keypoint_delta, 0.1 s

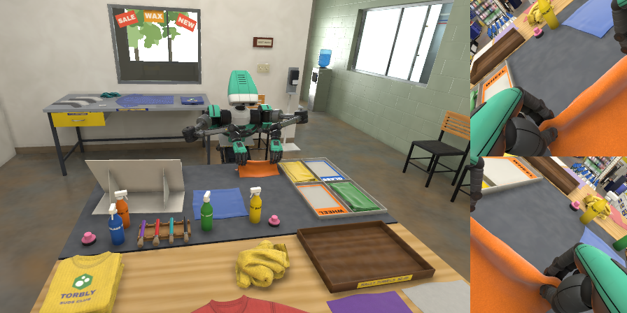R 77 730 1525, 8 100 -3, 35 -6 -94, 0, tips 16 44 122, 21 58 126, 5 55 124, -13 50 122, -27 53 110. L 259 731 1565, -7 100 -4, -5 4 100, 0, tips 16 -45 122, 22 -59 126, 5 -56 125, -13 -50 121, -28 -52 109. Base. Camera 806, 2 41 91, 100 -4 0

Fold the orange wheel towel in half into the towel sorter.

R499484498500500501500500501t506535478i499474488m500490495r500500500l500500500 L500485498500500501500500501t505466479i497526488m500514493r500499500l500499500 B500500500
